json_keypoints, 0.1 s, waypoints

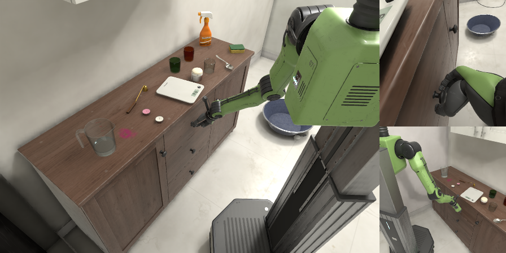R 363 -467 663, 75 3 -66, -47 -68 -57, 34, tips 15 22 124, 23 69 125, 6 72 125, -10 40 66. Camera 395 497 1625, 0 -70 -71, -100 -2 2
{"arm": {"points": [272.4, -470.8, 741.9, 375.2, -448.8, 678.1, 349.8, -485.2, 647.5], "thumb": [14.7, 21.6, 124.1], "index": [23.4, 69.4, 125.5], "middle": [6.2, 71.7, 124.9], "ring": [-10.2, 40.2, 65.9]}}

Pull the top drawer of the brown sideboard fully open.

{"arm": {"points": [272.2, -471.1, 742.5, 373.9, -450.9, 677.3, 350.7, -484.2, 649.4], "thumb": [14.7, 23.9, 124.1], "index": [23.4, 65.8, 125.4], "middle": [6.2, 68.8, 124.9], "ring": [-10.2, 40.0, 65.0]}}
